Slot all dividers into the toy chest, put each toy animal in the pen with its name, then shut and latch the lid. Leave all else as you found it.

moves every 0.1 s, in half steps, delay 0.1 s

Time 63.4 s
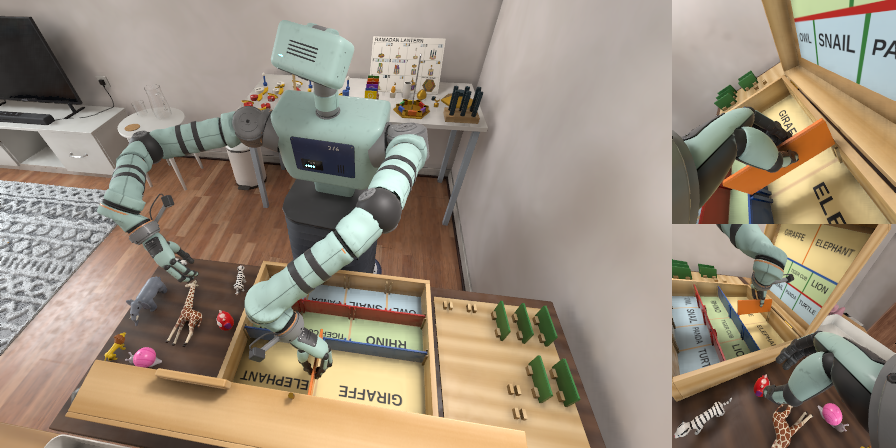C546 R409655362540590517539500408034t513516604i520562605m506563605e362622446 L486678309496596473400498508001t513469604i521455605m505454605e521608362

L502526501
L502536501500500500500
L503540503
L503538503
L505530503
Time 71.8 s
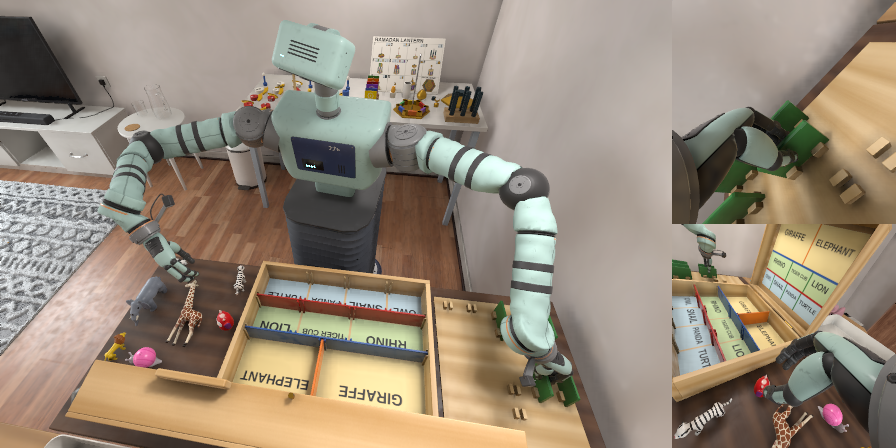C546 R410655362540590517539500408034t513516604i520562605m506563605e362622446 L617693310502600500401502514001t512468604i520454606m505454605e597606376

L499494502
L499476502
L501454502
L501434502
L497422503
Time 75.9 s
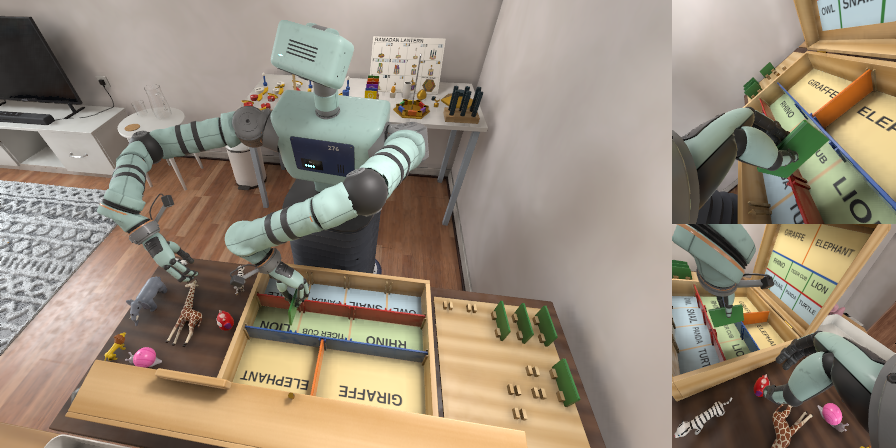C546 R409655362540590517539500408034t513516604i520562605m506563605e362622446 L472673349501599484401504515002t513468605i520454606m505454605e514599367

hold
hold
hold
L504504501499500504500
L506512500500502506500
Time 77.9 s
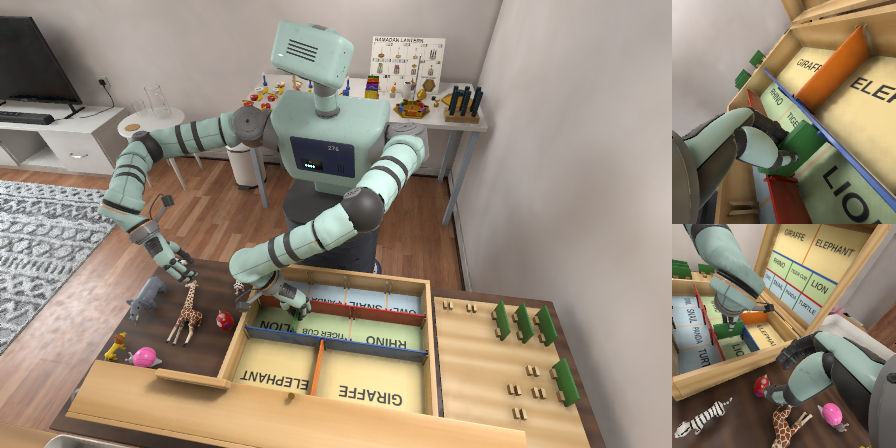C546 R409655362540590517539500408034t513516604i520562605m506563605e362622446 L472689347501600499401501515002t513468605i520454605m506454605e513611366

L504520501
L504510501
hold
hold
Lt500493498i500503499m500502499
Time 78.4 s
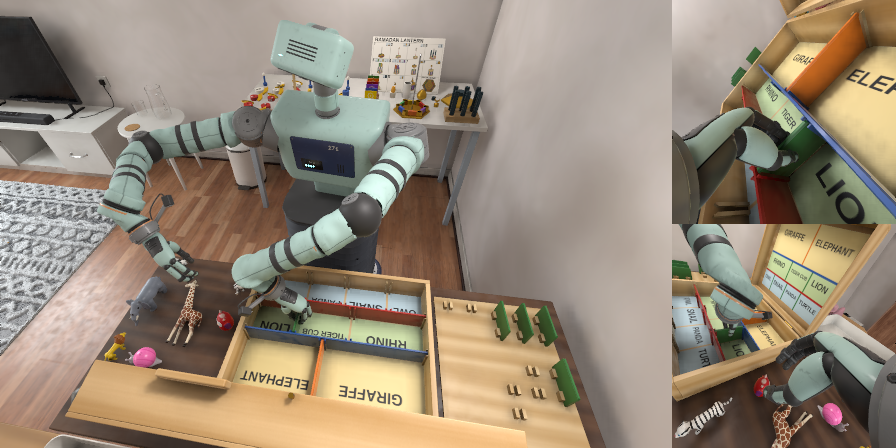C546 R409655362540590517539499408034t513516604i520562605m506563605e362622446 L473693347501600499401501515002t513468605i520455605m506454605e512614366

Lt500499500i500499500m500501500
Lt500501500m500499500
Lt500501500i500498500m500498500
Lt500501500i500497500m500497500
Lt500502499i500497500m500496500
Lt501505499i500495500m500495500
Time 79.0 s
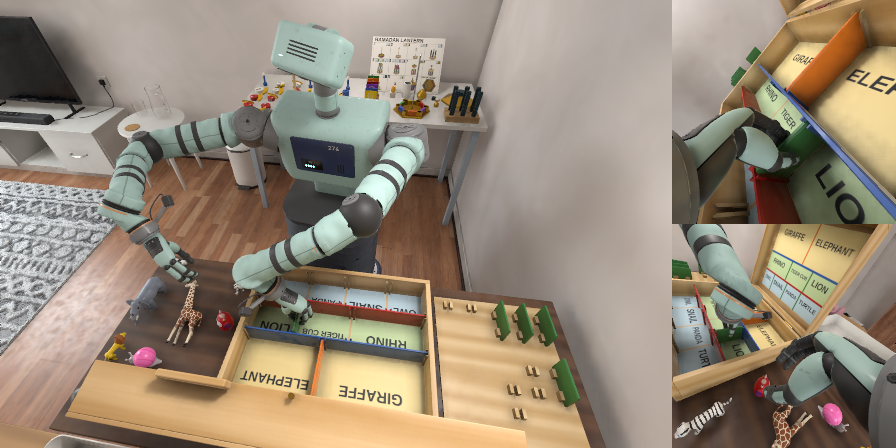C546 R409655362540590517539500408034t513516604i520562605m506563605e362622446 L473693347501600499401501515007t512472605i520452605m506452605e512615366

Lm500496500
Lt500502500
hold
Li500499500
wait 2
L503476503
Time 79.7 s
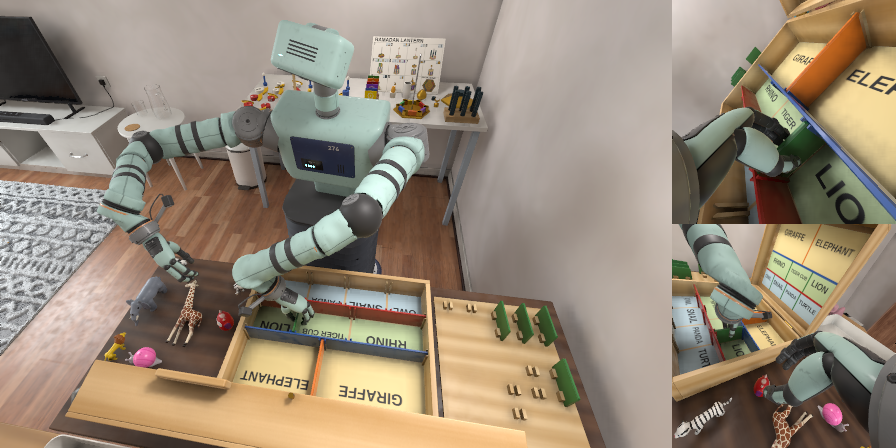C546 R409655362540590517539500408034t513516604i520562605m506563605e362622446 L473693347501600499401501515015t513475605i520447605m506447605e512615366

L503452503t500502500i500497500m500497500
L502436501t500506500i500493500m500493500
L510432499i500494500e513460496
L540442493
L570456484
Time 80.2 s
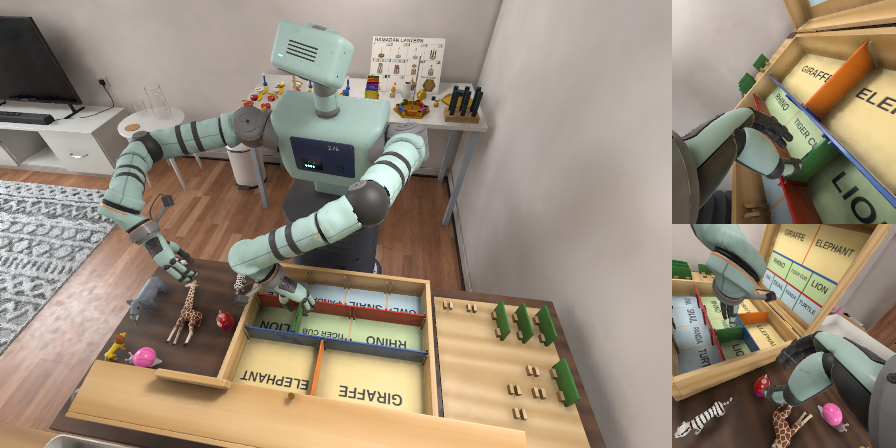C546 R409655362540590517539499408034t513516604i520562605m506563605e362622446 L474679347500600499401501516026t512480605i520441605m506441605e515606365

L593474478
L604490477501500498500
L606498476
L607498476
L607498476e588494496
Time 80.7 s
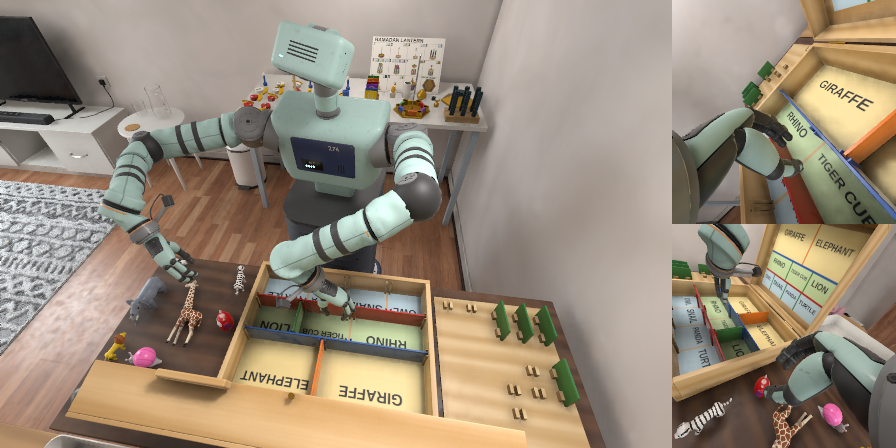C546 R409655362540590517539500408034t513516604i520562605m506563605e362622446 L500675340501600499401501516028t512481605i520440605m506440605e537597360

L606498476e585498501
L606498478
L606498476501498498500
L606498476
L606498476
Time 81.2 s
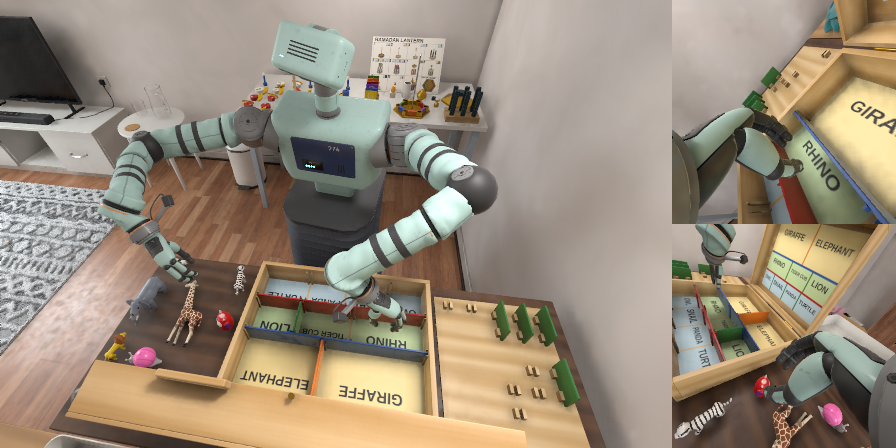C546 R409655362540590517539499408034t513516604i520562605m506563605e362622446 L529675333501600500401501515028t512481605i520440605m506440605e562594361

L606498476
L604498477
L604496477
L604496477
L604498477
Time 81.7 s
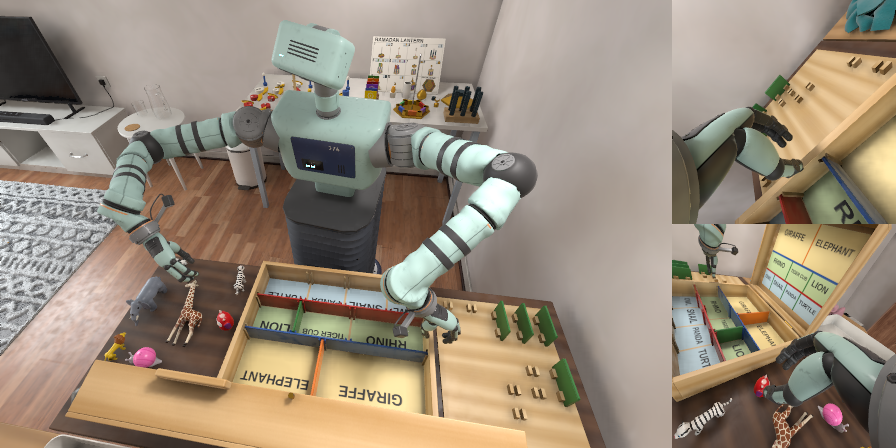C546 R409655362540590517539500408034t513516604i520562605m506563605e362622446 L558675326501600500401501515028t512481605i520440605m506440605e582592369

L604498477
L604496477499500498500
L604496477
L604498477
L604498477
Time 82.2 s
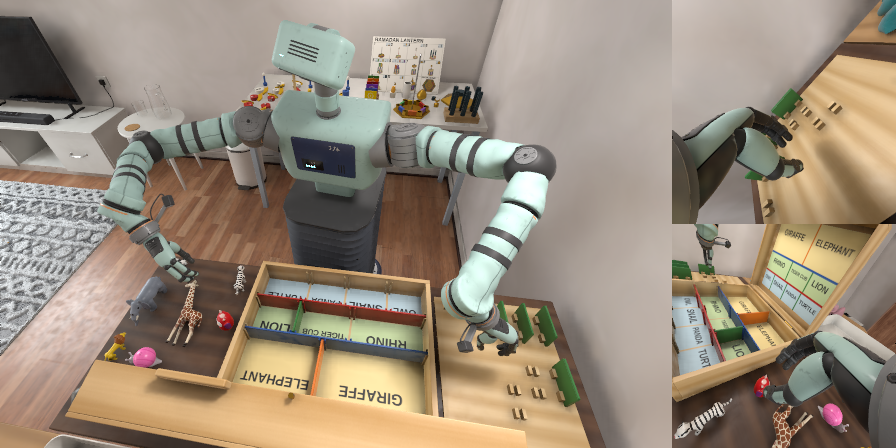C546 R410655362540590517539500408034t513516604i520562605m506563605e362622446 L587675319502600501401502515028t512481605i520440605m506440605e596594378

L604496477497500497500
L601496475
L601496475
L599498476
L590506479
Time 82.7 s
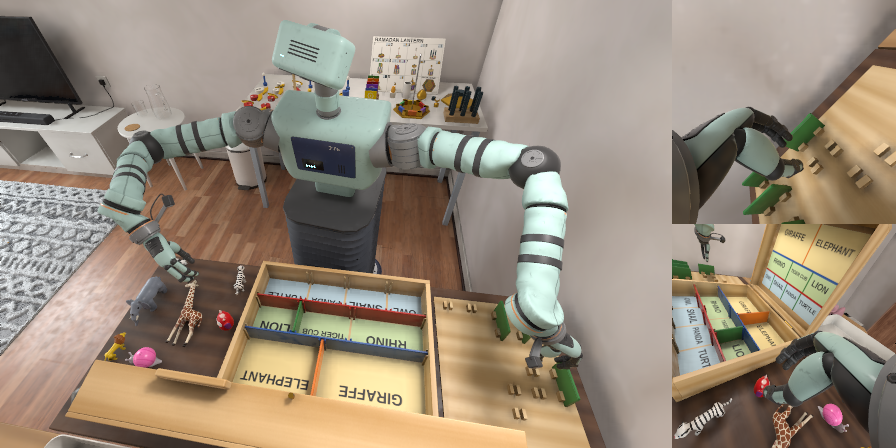C546 R410655362540590517539500408034t513516604i520562605m506563605e362622446 L616675312503600500401503515028t512481605i520440605m506440605e602597383

L574516483
L547526489
L517530495
L502518499
hold
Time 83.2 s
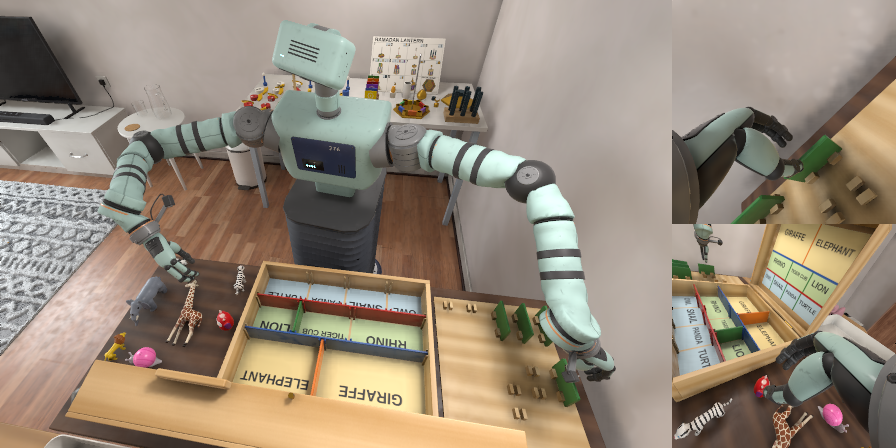C546 R410655362540590517539500408034t513516604i520562605m506563605e362622446 L631682309503600500401503515028t512481605i520440605m506440605e601604380

hold
L499498502
L499500502t500496500i500502500m500503500
L499510502500498500500t500494500i500504500m500505500
L498522501i500504500m500505500
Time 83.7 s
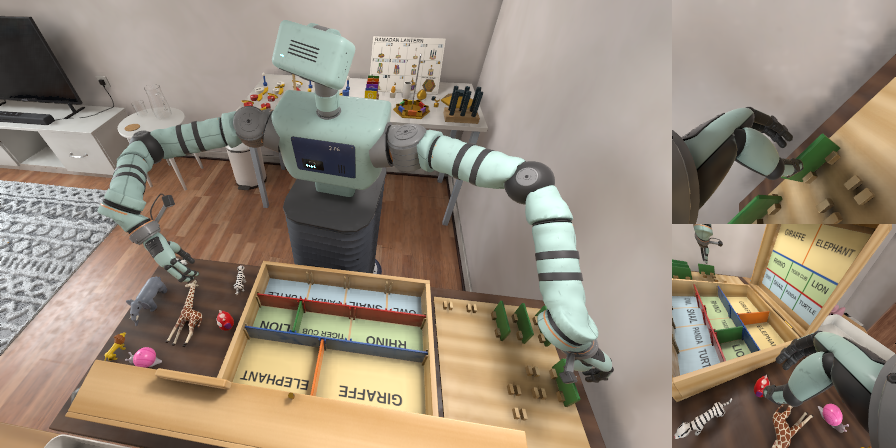C546 R410655362540590517539500408034t513516604i520562605m506563605e362622446 L631683309503600499401503515025t513479605i520441605m506442605e601605380

L498530501i500504500m500504500
L499534502t500498499i500501500m500501499
L499528502t501493498i500502499m499503499
L496520501t500499500i500499500m500501500
L499510502t500497499i500502500m500502500
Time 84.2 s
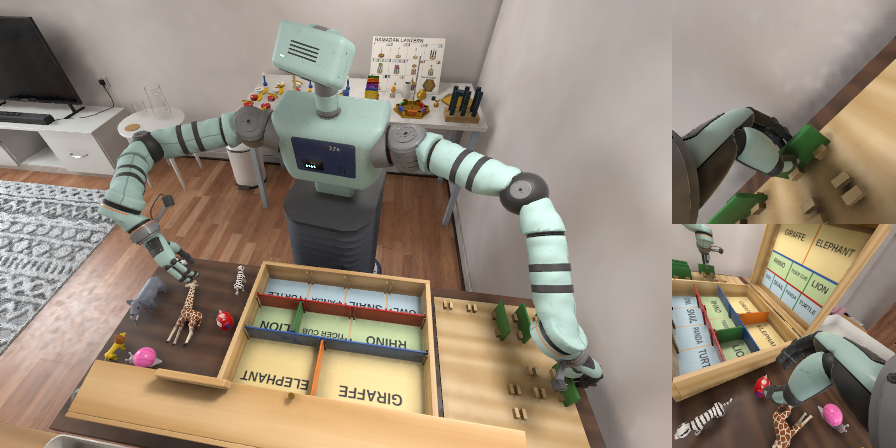C546 R410655362540590517539500408034t513516604i520562605m506563605e362622446 L630692308503600500401503514013t513472604i520446605m505447604e599610377

Lt500494498i500503499m500503499
Lt501491497i499505499m500504498
Lt500502502i500500501m500501501
Li500501501
Lt499508502i501502501m500497501
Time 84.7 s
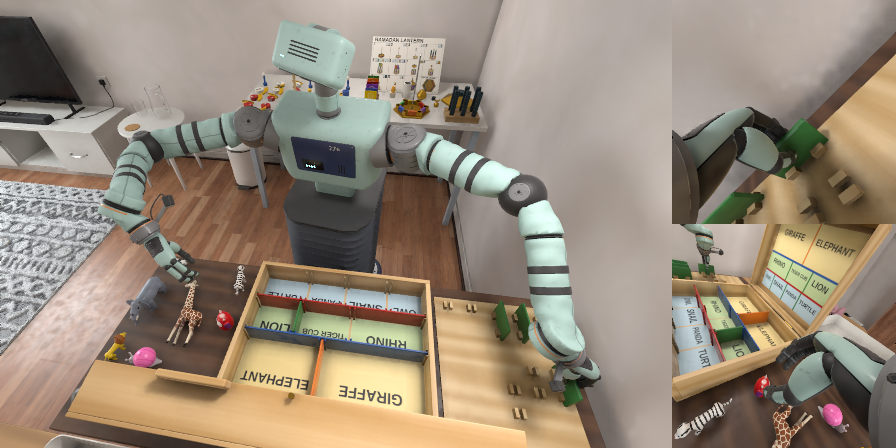C546 R410655362540590517539500408034t513516604i520562605m506563605e362622446 L630693308503600500401503514007t513469603i520448605m506450605e598611376

Li500504500m500498500
Lt500503500i500505500
Li500505500
Li500505500
Lt500499500i500504500
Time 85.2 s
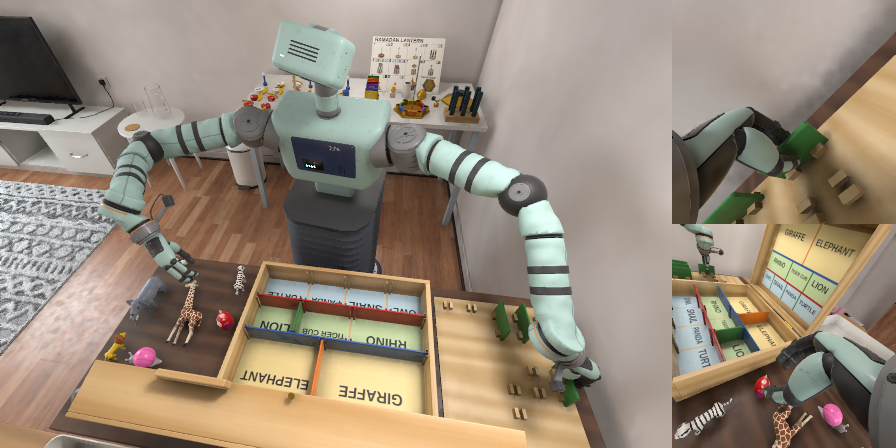C546 R410655362540590517539500408034t513516604i520562605m506563605e362622446 L630693308503600500401503514012t513475605i520454606m506448605e598611376

Lt500494499i499502499m500502500
Lt500497500i500503500
Li500501500m500505500
Lt500501500i500501499m500505500
Lm500505500
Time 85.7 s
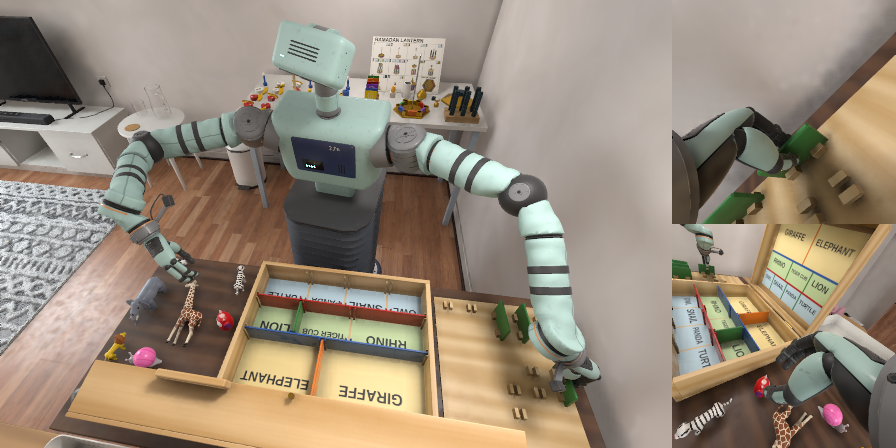C546 R410655362540590517539500408034t513516604i520562605m506563605e362622446 L630693308503600500401503514007t513472605i520456606m506450605e599611376

Lm500505500
Li500499500m500505500
Lt501494499i500504499m500501499
Lt501489497i499506498m499501498
Lt501486496i498508497m499502497
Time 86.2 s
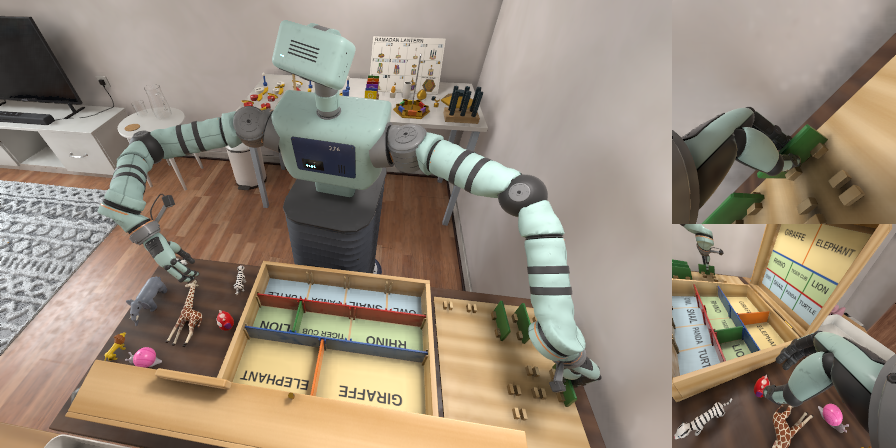C546 R410655362540590517539500408034t513516604i520562605m506563605e362622446 L630693308503600500401503514003t513473605i520458605m506457605e599611376

hold
Lm500502499
Li497509496
hold
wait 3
L495494504
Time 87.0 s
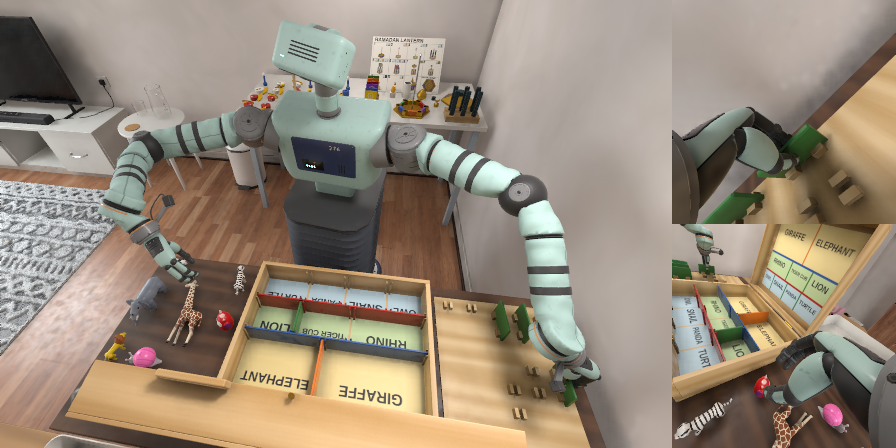C546 R410655362540590517539500408034t513516604i520562605m506563605e362622446 L630693308503600500401503514002t513472604i521458605m505457603e598611376

hold
hold
L497474503
L497450503
L499430502
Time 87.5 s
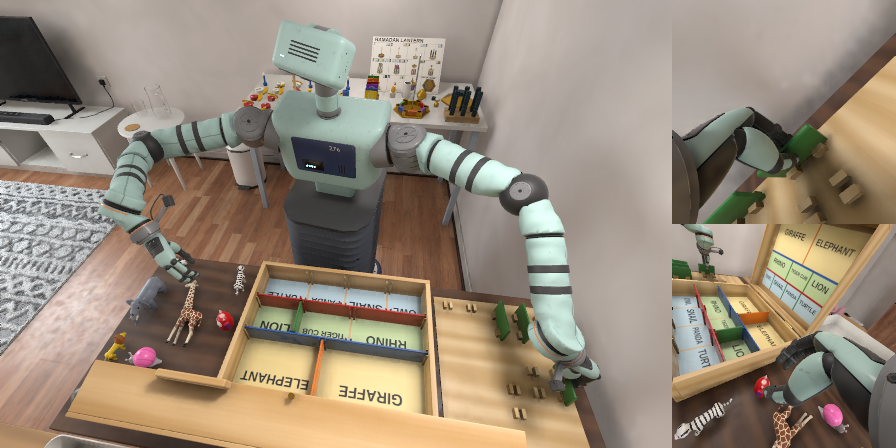C546 R410655362540590517539500408034t513516604i520562605m506563605e362622446 L630691308503600500401503514002t513472604i521458605m505457604e599609377

L497418503
L480412510
L456418515
L426448523498500501500t504488497m500504499
L402478530e498474509
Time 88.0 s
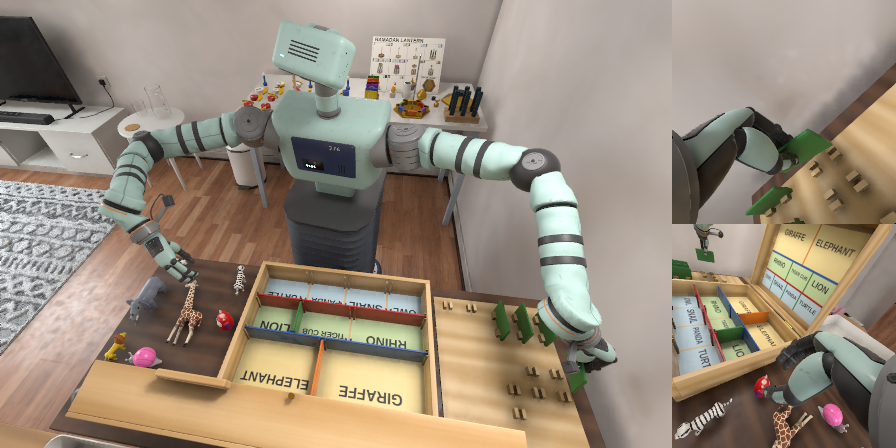C546 R410655362540590517539500408034t513516604i520562605m506563605e362622446 L625670310503600499401503514002t511472604i521459605m505456604e603598384

L395494532498500501500e488478495
L393498533496500501500
L391498533496500501500
L391498535m499505497
L393498534498500501500
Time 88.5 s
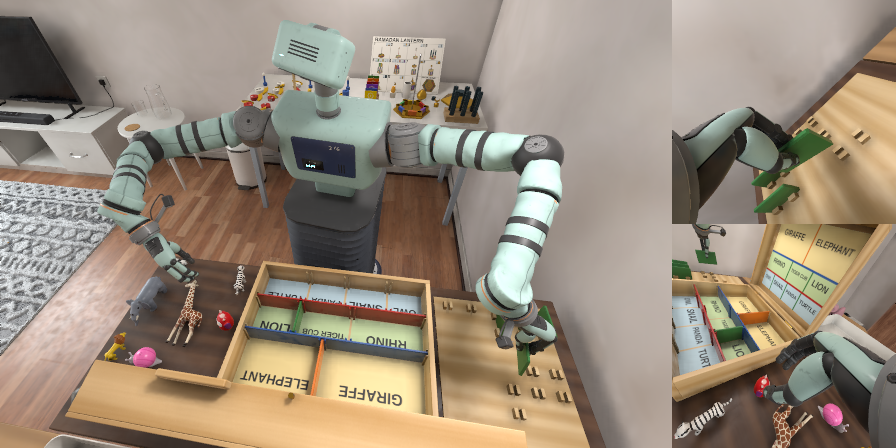C546 R410655362540590517539500408034t513516604i520562605m506563605e362622446 L600668317503600495401504514002t512472605i521459605m506456605e602592385

L393498533496500501500
L391498533
L391500533499500502500
L391500533497500503500
L393498533
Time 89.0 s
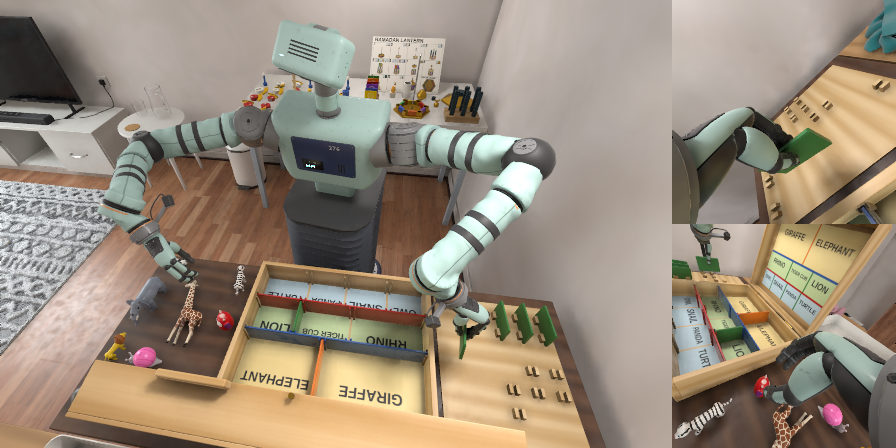C546 R410655362540590517539500408034t513516604i520562605m506563605e362622446 L567668326503600491401504515002t512472605i521459605m505456604e592590377

L393498533498500501500
L391500535496500501500
L393500534
L393498533499500502500
L395498532497500503500
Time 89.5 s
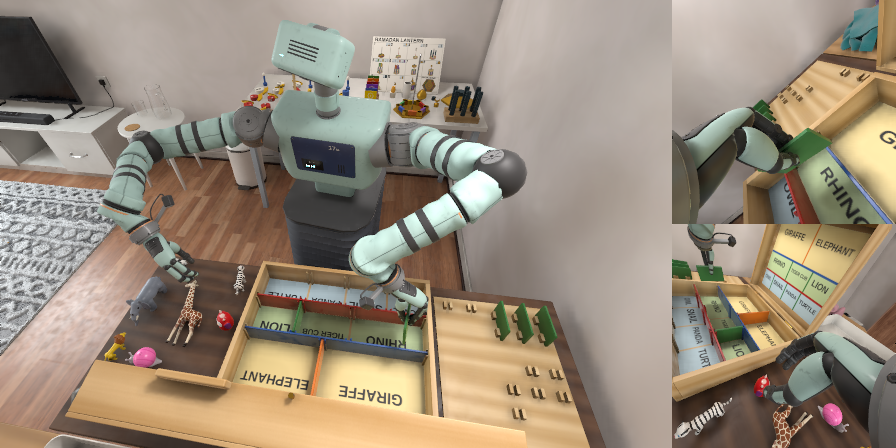C546 R409655362540590517539500408034t513516604i520562605m506563605e362622446 L537668335503599488401504514002t512472605i521459605m505456604e573589366

L397498531496500501500
L403500532t504488496i496509496m500504498
L416506528497502503500
L447520517
L479528508
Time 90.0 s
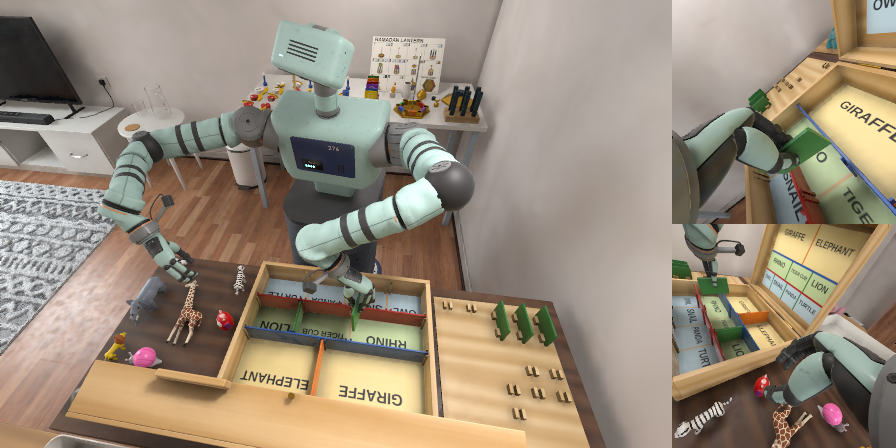C546 R409655362540590517539500408034t513516604i520562605m506563605e362622446 L512668342503599485401505514002t512472605i520459605m505456604e549592361

L497520503
hold
hold
hold
hold
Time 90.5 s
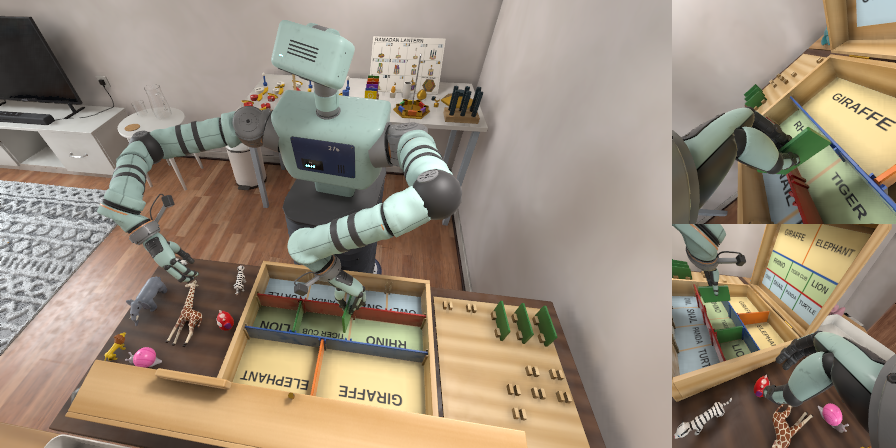C546 R409655362540590517539500408034t513516604i520562605m506563605e362622446 L507673344501599484401504515002t512472605i520459605m505456604e546595360

L502498501
L504500501
L506500500
hold
L502498501500498500500
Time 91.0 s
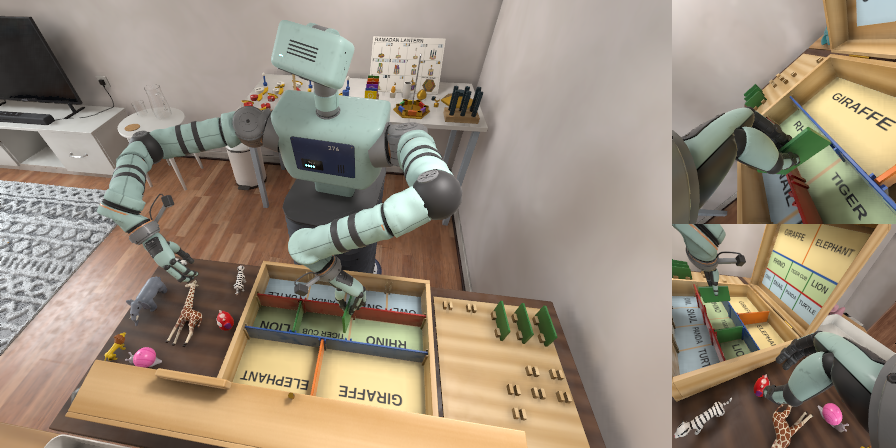C546 R409655362540590517539500408034t513516604i520562605m506563605e362622446 L507673344501599484401504515002t512472605i520459605m505456604e546595359

Li498508497
hold
hold
L504498501501494504500
L506498500502488506500
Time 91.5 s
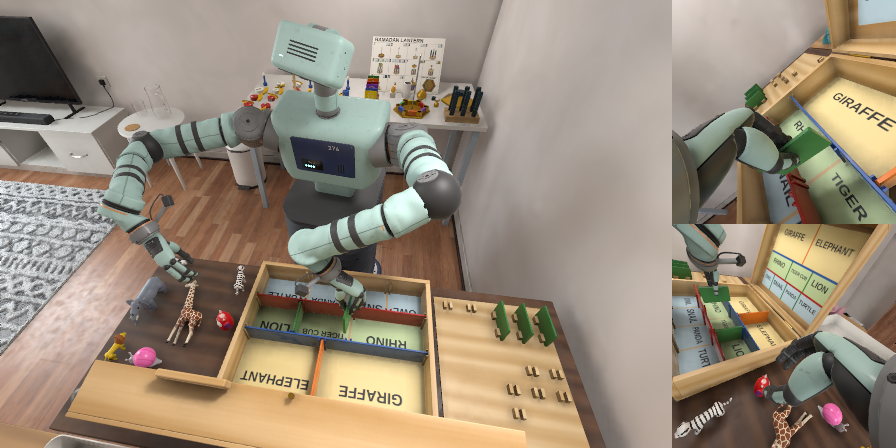C546 R409655362540590517539500408034t513516604i520562605m506563605e362622446 L507673343502599485401504514002t513472605i520459605m505456604e546595359

L506500500502488506500
L506500500504488505500
L504500501504488505500
L504500501501492504500
L504498501501496502500
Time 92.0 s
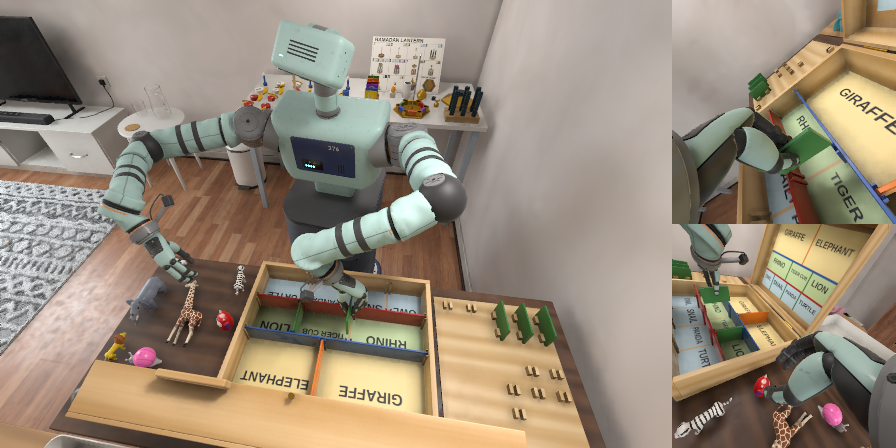C546 R409655362540590517539500408034t513516604i520562605m506563605e362622446 L508674343498599487400499503002t513472605i520459605m505456604e549597359

L502496501
hold
hold
L502502501499498504500
L504506501500496506500
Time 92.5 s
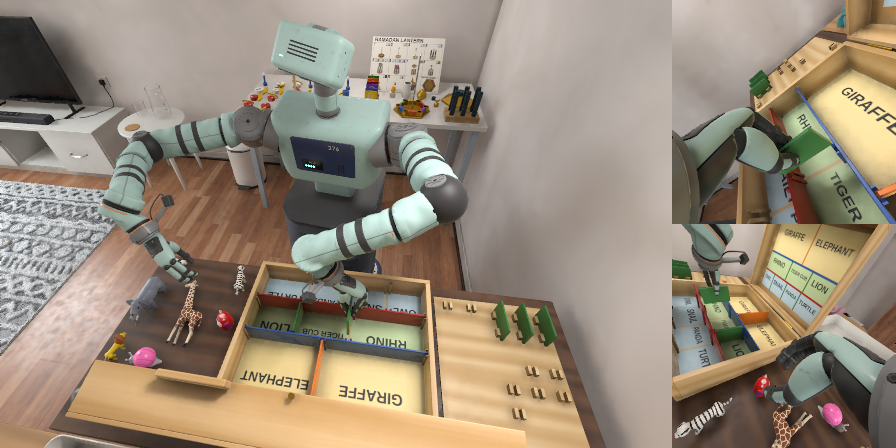C546 R409655362540590517539500408034t513516604i520562605m506563605e362622446 L508674343497599487400497501002t513472605i520459605m505456604e549598359

L504510501
L503512503501500502500
L504510505
L504506505
L502504501506500500500
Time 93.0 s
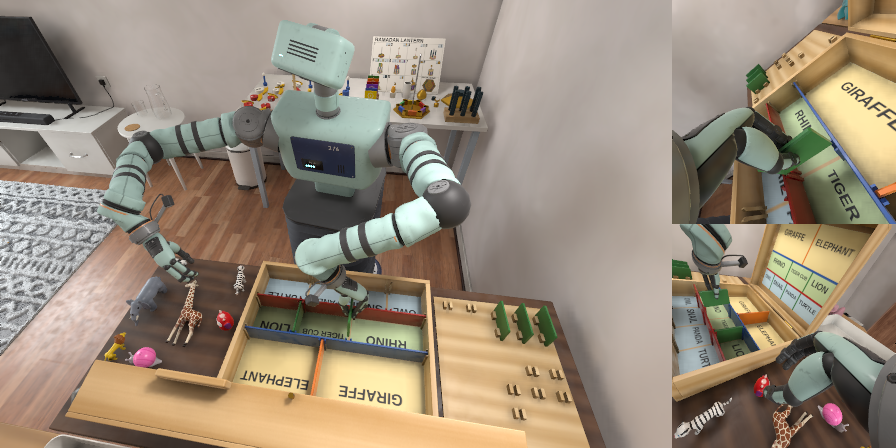C546 R409655362540590517539500408034t513516604i520562605m506563605e362622446 L508677344495599487400495499002t513472605i520459605m505456604e551600358

L501504498510500499500
L501504496514500498500
L500504494516500498500
L500508494514500498500
L501514496510500499500
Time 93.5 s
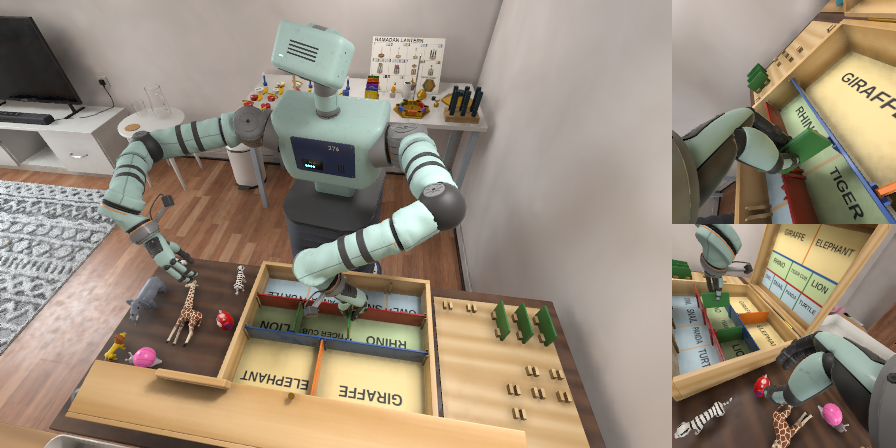C546 R409655362540590517539500408034t513516604i520562605m506563605e362622446 L508679342497600499400497499002t513472605i520459605m505456604e549602358

L501524498
L502536499
L502540501
L502538501
L502530501
